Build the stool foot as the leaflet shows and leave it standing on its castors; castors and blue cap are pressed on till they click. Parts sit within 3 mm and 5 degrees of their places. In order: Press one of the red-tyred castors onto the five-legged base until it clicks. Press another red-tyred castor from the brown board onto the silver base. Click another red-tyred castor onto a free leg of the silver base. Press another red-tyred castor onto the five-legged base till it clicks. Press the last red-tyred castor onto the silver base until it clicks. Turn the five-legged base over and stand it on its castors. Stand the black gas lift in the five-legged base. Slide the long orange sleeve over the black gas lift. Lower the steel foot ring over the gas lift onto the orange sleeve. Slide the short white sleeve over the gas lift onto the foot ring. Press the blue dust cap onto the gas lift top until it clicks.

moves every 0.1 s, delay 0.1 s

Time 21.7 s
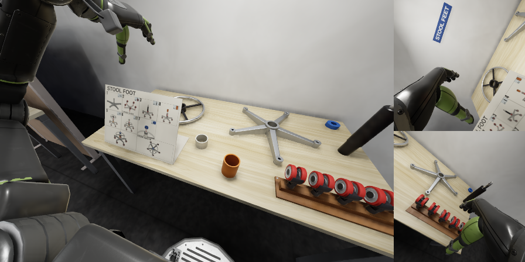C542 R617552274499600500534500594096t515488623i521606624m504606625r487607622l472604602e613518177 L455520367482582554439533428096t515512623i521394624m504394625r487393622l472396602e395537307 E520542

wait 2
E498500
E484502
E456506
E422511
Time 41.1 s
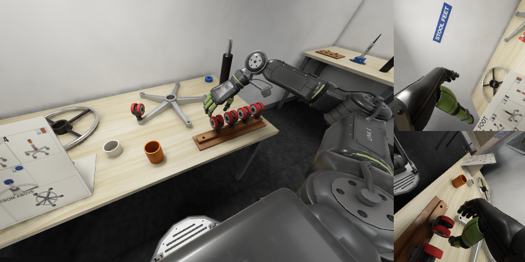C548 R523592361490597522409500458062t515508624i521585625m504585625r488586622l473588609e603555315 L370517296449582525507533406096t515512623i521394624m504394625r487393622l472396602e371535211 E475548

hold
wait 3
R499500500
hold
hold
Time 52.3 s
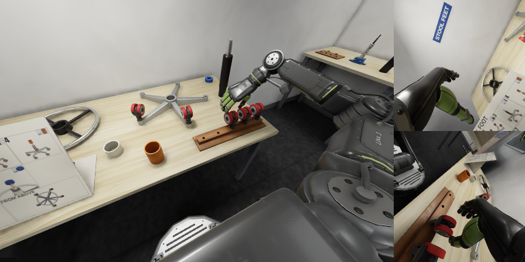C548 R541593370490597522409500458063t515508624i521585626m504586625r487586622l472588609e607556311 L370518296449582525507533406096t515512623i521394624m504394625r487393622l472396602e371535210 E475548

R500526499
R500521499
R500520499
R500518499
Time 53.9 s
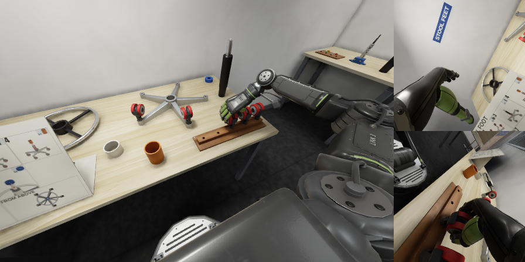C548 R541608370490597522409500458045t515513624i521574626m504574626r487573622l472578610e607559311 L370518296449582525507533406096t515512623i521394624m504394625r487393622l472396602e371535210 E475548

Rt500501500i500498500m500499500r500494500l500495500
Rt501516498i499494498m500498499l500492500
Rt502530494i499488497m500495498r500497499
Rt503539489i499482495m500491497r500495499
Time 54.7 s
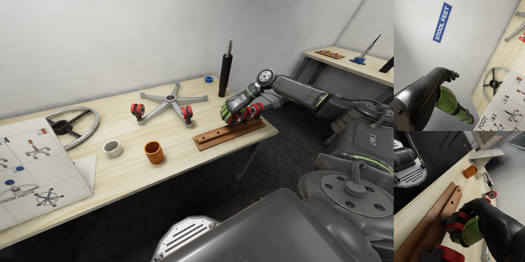C548 R541608370490597522409500458040t516516624i521572625m504571625r488570622l472568610e607559311 L370518296449582525507533406096t515512623i521394624m504394625r487393622l472396602e371535210 E475548

hold
hold
R500491499
R500482499
R499472500
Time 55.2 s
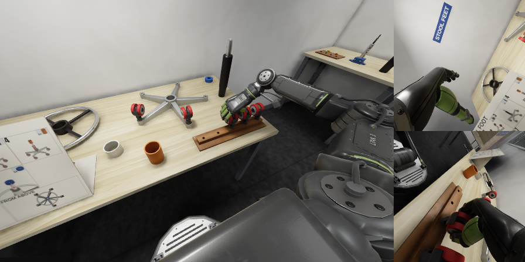C548 R541605369490597522409500458040t516516624i521572625m504571625r488570622l472567610e607558310 L370518296449582525507533406096t515512623i521394624m504394625r487393622l472396602e371535210 E475548

R499466499e499491503
R500460499e499490502
R500456499e497491504
R500454500e495492506
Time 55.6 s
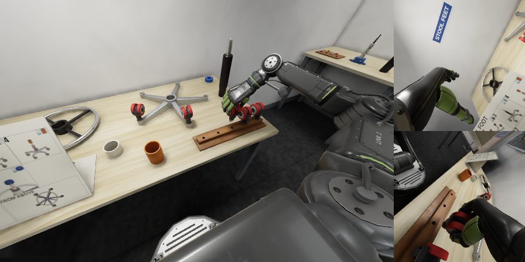C548 R541591369490597522409500458040t516516624i521572625m504571625r488570622l472567610e606554312 L370517296449582525507533406096t515512623i521394624m504394625r487393622l472396602e371535210 E475548

R500455500e494491508
R499463499t500537489
R499472499
R500485499
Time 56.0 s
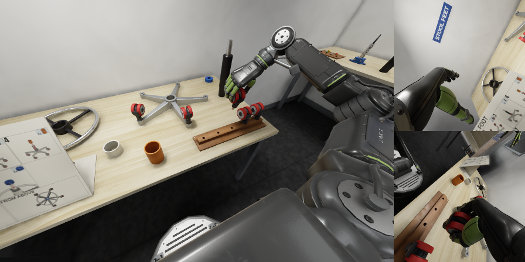C548 R541574369490597522409500458040t515516624i521572625m504571625r488570622l472567610e604551314 L370517296449582525507533406096t515512623i521394624m504394625r487393622l472396602e371535210 E475548

R500494499
hold
hold
B502499503
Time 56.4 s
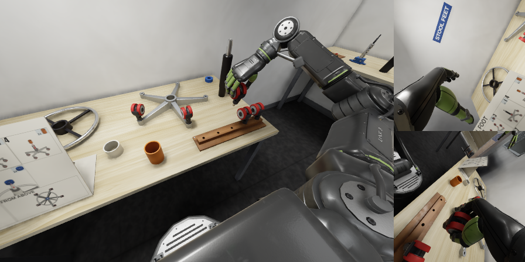C548 R541572369490597522409500458040t515516624i521572625m504571625r488570622l472567610e603551315 L370517296449582525507533406096t515512623i521394624m504394625r487393622l472396602e371535210 E475548

B508495513
B517489528
B525484542
B532480553
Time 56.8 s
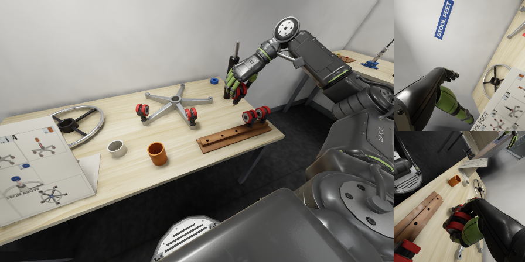C548 R541571370490597523409500458040t515516624i521572625m504571625r488570622l472567610e604551316 L370517296449582526507534406096t515512623i521394624m504394625r487393622l472396602e371535212 E475548

B538477562
B543475569
B545475572
B545475572
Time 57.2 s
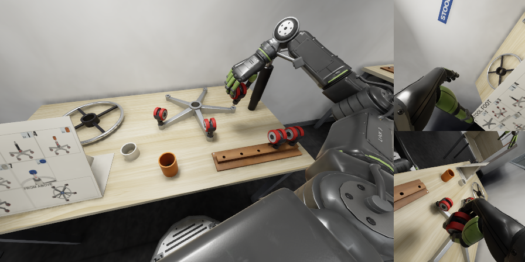C548 R541572369490597522409500458040t515516624i521572625m504571625r488570622l472567610e605551309 L370517296449582525507533406096t515512623i521394624m504394625r487393622l472396602e369535211 E475548

B543475570
B539477564
B533480555
R500497497 B527484544
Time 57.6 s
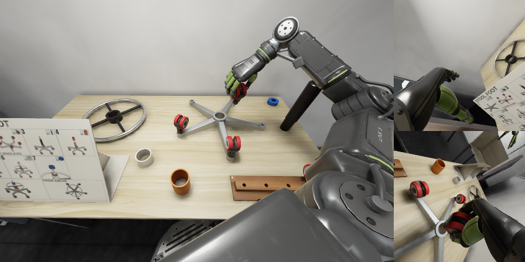C548 R541572369490597522409500458040t515516624i521572625m504571625r488570622l472567610e603551314 L370517296449582525507533406096t515512623i521394624m504394625r487393622l472396602e370535209 E475548

B518489531
B510494516
hold
Rt499537489i499480495m501490497
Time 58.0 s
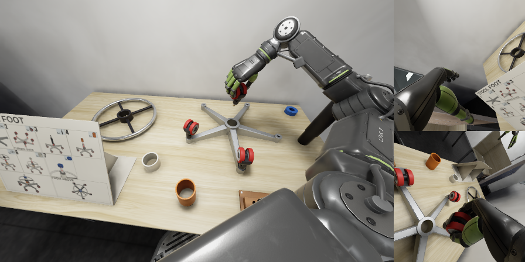C548 R541572369490597522409500458040t515516624i521572625m504571625r488570622l472567610e604551314 L370517295449582525507533406096t515512623i521394624m504394625r487393622l472396602e371535209 E475548

hold
hold
hold
hold
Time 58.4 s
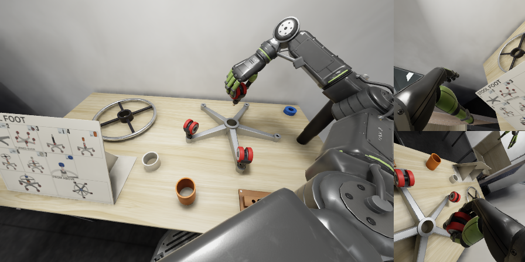C548 R541572369490597522409500458040t514516624i521571626m504572625r488571622l472567610e603551315 L370517296449582525507533406096t515512623i521394624m504394625r487393622l472396602e371535210 E475548

hold
hold
R494500505501504500500
R486502513502508500500
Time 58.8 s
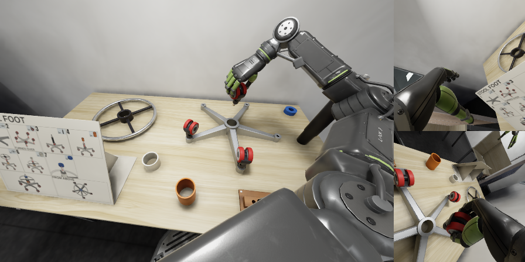C548 R540572371490597523408500460040t514516624i521571626m504572625r488571622l472567610e603551315 L370517296449582525507533406096t515512623i521394624m504394625r487393622l472396602e371535211 E475548

R479506521502512500500
R475509527502515500500
R473511530503517500500t502537489r500494498
R473511531503517500500
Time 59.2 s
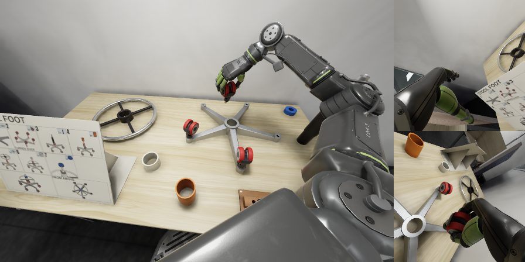C548 R530577382496596527402501480040t514516624i521572626m504572625r488571622l472567610e597552320 L370517296449582525507533406096t515512623i521394624m504394625r487393622l472396602e371535210 E475548

R473511531503517500500
R473511531503517501500e480499514
R473511530504517501500e478498514
R473509530504518500500
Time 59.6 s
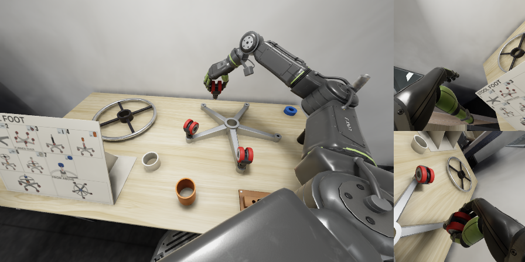C548 R519582396503595530400501506040t514516624i521572626m504572625r487571621l472567610e587552327 L370517296449582525507533406096t515512623i521394624m504394625r487393622l472396602e371535210 E475548

R473511531503518500500
R474513530503517500500
R478518525503514500500
R484522519503510500500
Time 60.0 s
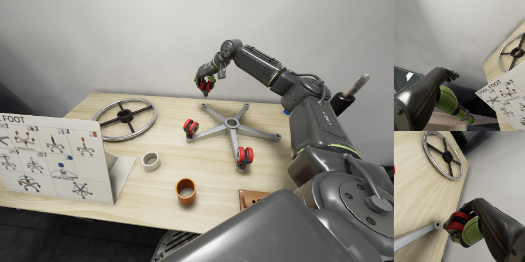C548 R508589408510594531405501530040t514516624i521572626m504572625r487571621l472567610e575554333 L370517296449582525507533406096t515512623i521394624m504394625r487393622l472396602e371535210 E475548

R492521510502506500500
R498515502
R500508499
hold
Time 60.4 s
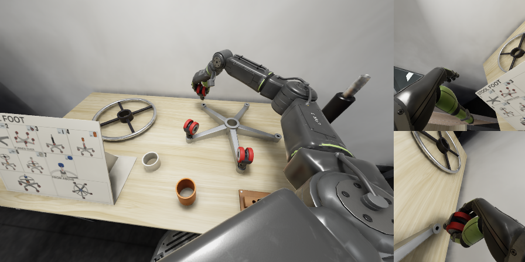C548 R506597411512594532406500535040t514516624i521572626m504572625r487571621l472567610e572557333 L371517296449582525507533406096t515512623i521394624m504394625r487393622l472396602e371535210 E475548

hold
hold
R503504495
R505509492
R505511493
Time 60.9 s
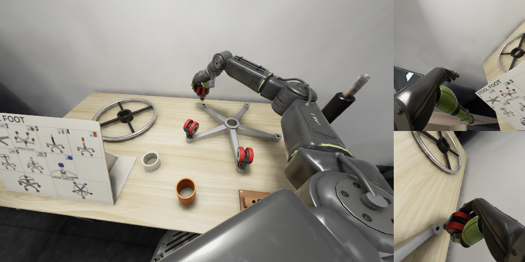C548 R507599410512594532406500535040t514516624i521572626m504572625r487571621l472567610e574558333 L370517296449582525507533406096t515512623i521394624m504394625r487393622l472396602e371535210 E475548

R503508497
R501507500
R501506502
R502503505
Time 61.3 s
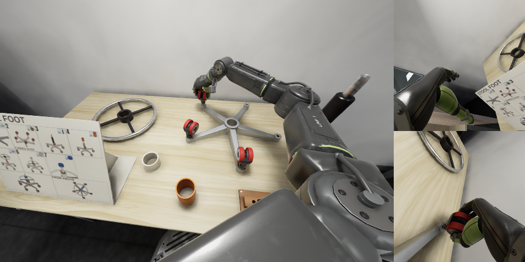C548 R507603410512594532406500535040t514516624i521572626m504572625r487571621l472567610e575560332 L370517296449582525507533406096t515512623i521394624m504394625r487393622l472396602e371535210 E475548

R504500508t503537489i500480494r500495499
R505500509
R505501509
R504503508
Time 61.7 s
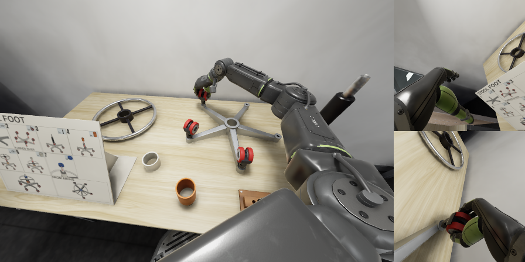C548 R509604413512594532406500535040t514516624i521572626m504572625r487571621l472567610e572560333 L370517296449582525507533406096t515512623i521394624m504394625r487393622l472396602e371535210 E475548

R504504507
R503506505
R501507502
hold
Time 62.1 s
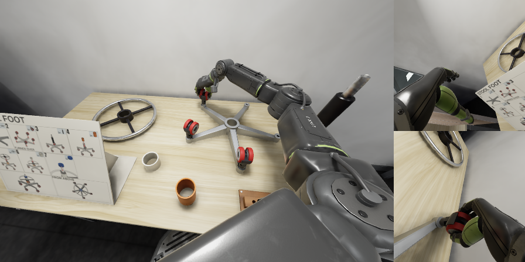C548 R510607416512594532406500535040t514516624i522571626m504571625r487571621l472567610e570562333 L370517296449582525507533406096t515512623i521394624m504394625r487393622l472396602e371535210 E475548

R500500499
hold
hold
R501502498t504544484i499476492m500487495r501494499
R502505498t505546483i499475492m500486495r501493498
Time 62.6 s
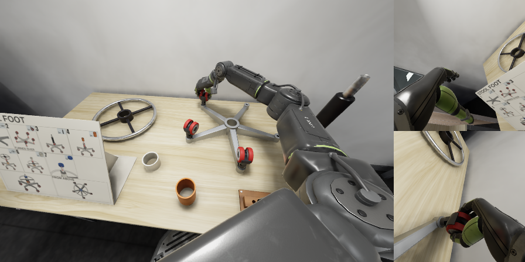C548 R510607416512594532406500535040t514516624i521571626m504571625r487571622l472567610e570562333 L370517296449582525507533406096t515512623i521394624m504394625r487393622l472396602e371535210 E475548

R503510497e503501499
R503514497
R504518496
R504522496t507547482i499474491r501494499
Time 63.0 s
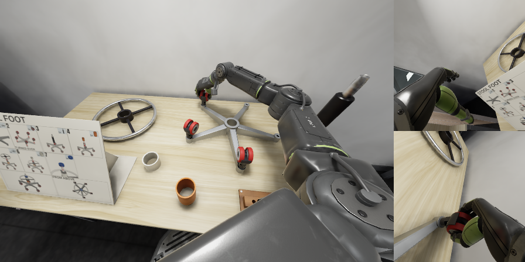C548 R510608417511593534406498535040t513516624i521571626m504571625r487572621l472567610e572562334 L370517296449582525507533406096t515512623i521394624m504394625r487393622l472396602e371535211 E475548

R504522496
hold
R505521497
hold
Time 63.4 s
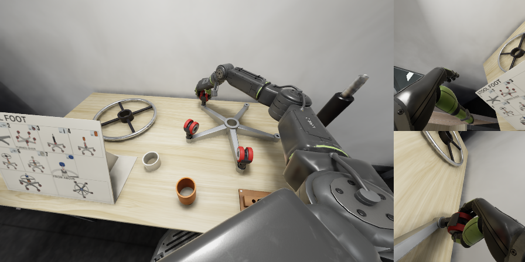C548 R510608417510593535406497535040t511517624i521571625m504572625r487573622l472567610e572562334 L370517296449582525507533406096t515512623i521394624m504394625r487393622l472396602e371535211 E475548

hold
R504516498
R503510499
R502504499
R501498500
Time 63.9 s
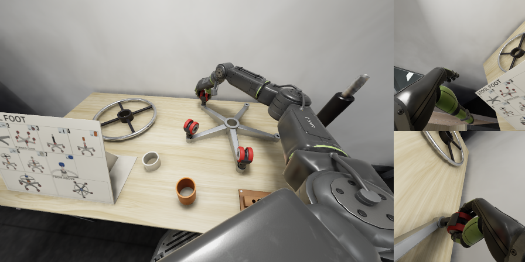C548 R510608417511594533406499535040t513516624i521571625m504572625r488572622l472567610e571562334 L370517296449582525507533406096t515512623i521394624m504394625r487393622l472396602e371535211 E475548

R500494499
R500492499
R500491498t504547482m500487496
hold
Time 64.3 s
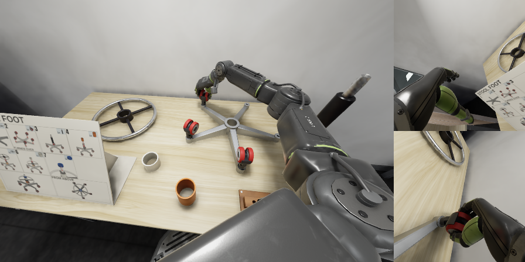C548 R510607416512594532406501535040t515516624i522572626m504571625r488571622l472567610e571561333 L371517296449582525507533406096t515512623i521394624m504394625r487393622l472396602e371535210 E475548

hold
hold
R500496499t501536489i499480494m501490497r500496499
R500498499t500513498i500493499m500496499r500499500
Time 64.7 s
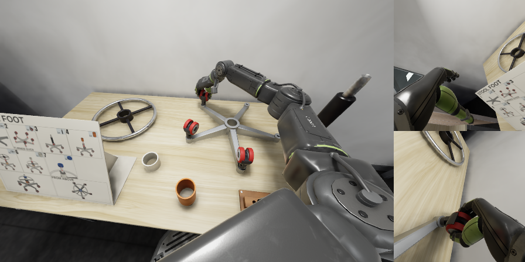C548 R510607416512594532406500535040t515516624i522572626m504572625r488571622l472567610e571561333 L371517296449582525507533406096t515512623i521394624m504394625r487393622l472396602e371535210 E475548

Rt500499500i500501500m500501500r500501500l500501500
R500494499t500497500i500503500m500503500r500503500l500504500
R500478499t500495500i500505500m500505500r500505500l500506500
R500461499t500489499i500514499m500514499r500514500l500518500
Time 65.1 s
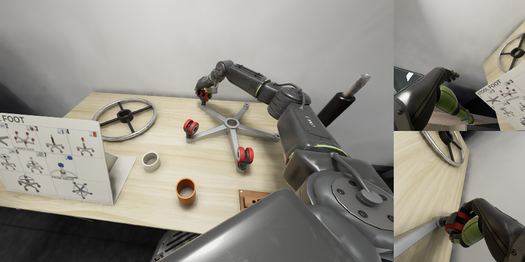C548 R510603416512594532406500535047t515513624i522575626m504575626r488574622l472571610e571560333 L371517296449582525507533406096t515512623i521394624m504394625r487393622l472396602e371535210 E475548

R500453499t500492500i500511500m500511500r500512500l501515500
R500452499t500497500i499507500e496478502
R501460499t500502500i499501500m500501500l500504499e497480502
R501470499e496486501
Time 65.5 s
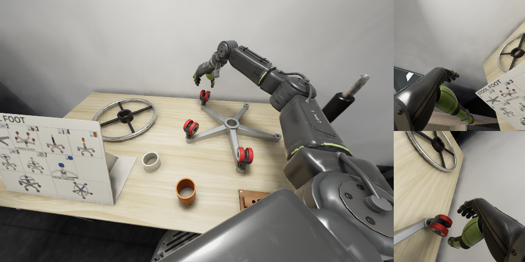C548 R510585416512594533406500535065t515506624i521586626m504586625r488586622l473586610e570552334 L370518296449582525507533406096t515512623i521394624m504394625r487393622l472396602e371535210 E475548

R501485499i500499500e497492501
Rl500501500e498496501
hold
hold
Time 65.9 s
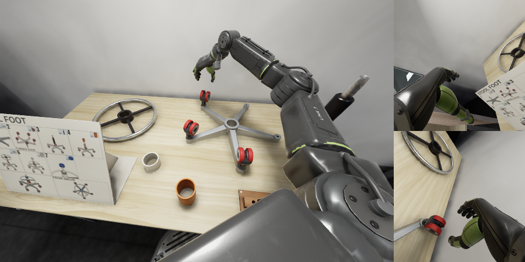C548 R510581416512594532406500535063t515508624i521585626m504585625r488586622l472588609e569550334 L370518296449582525507533406096t515512623i521394624m504394625r487393622l472396602e371535210 E475548

hold
hold
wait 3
B497499498
B488497493
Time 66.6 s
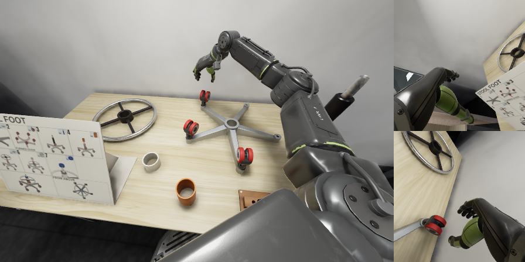C548 R510581416512594532406500535062t515508624i521585626m504585625r488586622l472588609e569550334 L370518296449582525507533406096t515512623i521394624m504394625r487393622l472396602e371535210 E475548

B475495485
R504496496 B463493477
B453491470
B445489466
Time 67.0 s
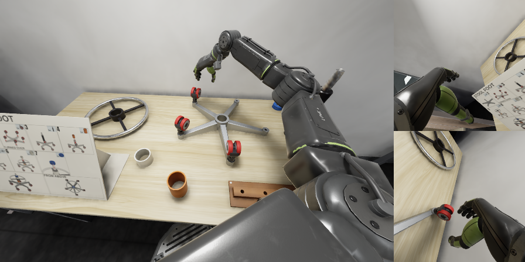C548 R511581415512594532406500535062t515508624i521585626m504585625r488586622l472588609e571550333 L371518295449582525507533406096t515512623i521394624m504394625r487393622l472396602e371535209 E475548

B440488463
B439488462
B440488462
B444489465
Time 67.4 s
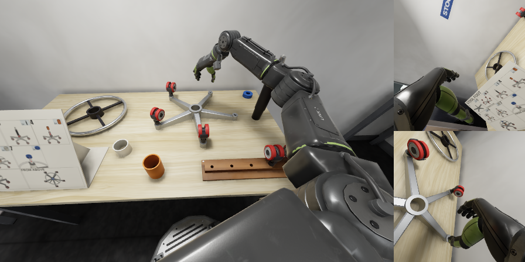C548 R510581416512594532406500535062t515508624i521585626m504585625r488586622l472588609e569550334 L371518296449582525507533406096t515512623i521394624m504394625r487393622l472396602e371535210 E475548

B451491469
B461492475
R497500501500500500500 B472494482
B484497490
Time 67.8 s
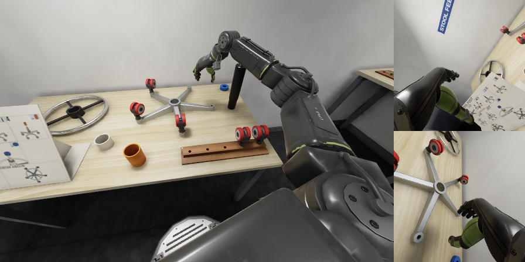C548 R510581417511594533406499534062t515508624i521585626m504585625r488586622l472588609e568550336 L370518296449582525507533406096t515512623i521394624m504394625r487393622l472396602e370535211 E475548

hold
hold
hold
hold
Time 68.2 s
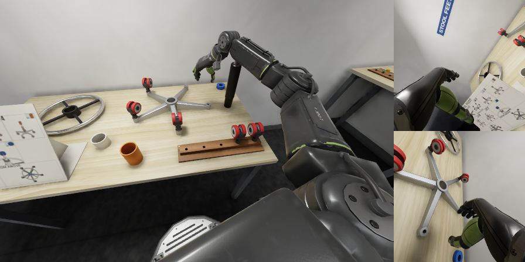C548 R510582416512594532406500534062t515508624i521585626m504585625r488586622l472588609e570550334 L370518296449583525507533406096t515512623i521394624m504394625r487393622l472396602e371535210 E475548

hold
hold
hold
hold
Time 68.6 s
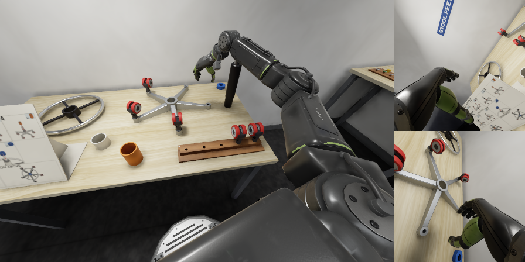C548 R510581416512594532406500535062t515508624i521585626m504585625r488586622l472588609e569550335 L370518296449582525507533406096t515512623i521394624m504394625r487393622l472396602e371535210 E475548

hold
hold
R505498489500498500500
R510499477500495500500
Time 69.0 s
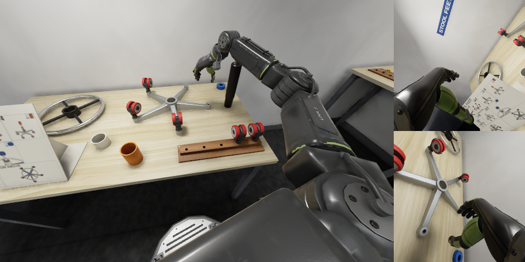C548 R511581414512594532406500533062t515508624i521585626m504585625r488586622l472588609e571550334 L370518296449582525507533406096t515512623i521394624m504394625r487393622l472396602e371535210 E475548

R517501465499493500500
R523504456498491500500
R526505453497489501500
R526505452497489501500
